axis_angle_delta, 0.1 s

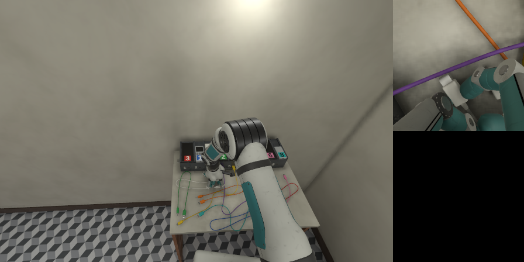R 592 140 1, 8 -21 -97, -33 91 -23, 39, tips 0 28 100, 14 -3 133, 16 22 108, -16 22 108, -15 -4 133. Base. Camera 25 198 922, 72 8 -69, 11 -99 0

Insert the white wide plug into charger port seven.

position: 0.0 0.0 0.5; gripper: 3.9; thumb: 0.0 0.0 -0.1; index: -1.5 0.3 -1.3; middle: 0.0 0.0 0.0; ring: 0.0 0.0 0.0; little: 1.5 0.3 -1.3
base: 0.0 0.0 0.0
